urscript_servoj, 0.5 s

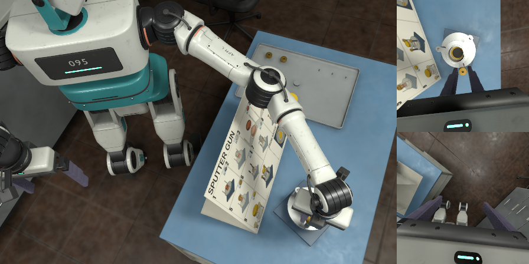R joints 117 24 -93 92 -65 97 -111, 433 -79 358, 0 0 -100, 0 -100 0, 128. L joints 77 49 -68 36 -105 90 135, 552 554 134, 0 0 -100, 52 85 0, 31. Torso joints 337. Base. Camera 726 337 1127, -44 -6 -89, 9 99 -12
servoj([2.0354, 0.4227, -1.6188, 1.6125, -1.1401, 1.6944, -1.9347]) # right
rq_move(0) # right
servoj([1.3401, 0.8502, -1.1926, 0.6350, -1.8267, 1.5645, 2.3476]) # left
rq_move(194) # left
set_torso([0.337])
set_base([0.000, 0.000, 0.0000])

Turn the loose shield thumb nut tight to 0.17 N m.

servoj([1.3453, 0.8482, -1.2034, 0.6264, -1.8164, 1.5637, 2.0389]) # left
rq_move(230) # left
set_base([0.000, 0.000, -0.0001])
